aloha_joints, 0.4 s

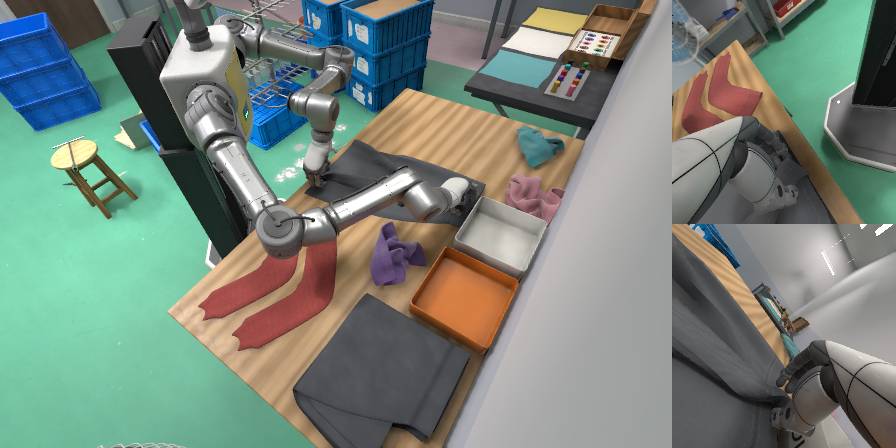R joints 35 68 -33 92 89 -32 -38, 749 -421 837, 49 5 -87, 59 72 37, 30, tips 15 28 134, 25 74 136, 7 74 135, -11 74 131. L joints 80 2 -70 108 82 -85 -13, 357 -219 834, 25 28 -93, 61 69 38, 32, tips 15 -27 134, 25 -75 135, 7 -75 135, -11 -76 132. Torso joints 602. Base. Camera 381 -1057 1601, 0 63 -78, 99 -9 -7
[1.401, 0.034, -1.217, 1.879, 1.427, -1.483, -0.233, 0.31, 0.015, -0.027, 0.134, 0.025, -0.075, 0.135, 0.007, -0.075, 0.135, -0.011, -0.076, 0.132, 0.613, 1.183, -0.572, 1.613, 1.546, -0.553, -0.655, 0.29, 0.015, 0.028, 0.134, 0.025, 0.074, 0.136, 0.007, 0.074, 0.135, -0.011, 0.074, 0.131, 0.602, 0.000, 0.000, 0.000]

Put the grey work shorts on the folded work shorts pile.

[1.420, 0.024, -1.198, 1.873, 1.443, -1.494, -0.225, 0.37, 0.014, -0.024, 0.134, 0.025, -0.077, 0.135, 0.006, -0.078, 0.135, -0.011, -0.078, 0.132, 0.612, 1.204, -0.562, 1.634, 1.550, -0.561, -0.639, 0.34, 0.015, 0.025, 0.134, 0.025, 0.076, 0.136, 0.006, 0.076, 0.135, -0.011, 0.077, 0.131, 0.602, 0.000, 0.000, 0.000]
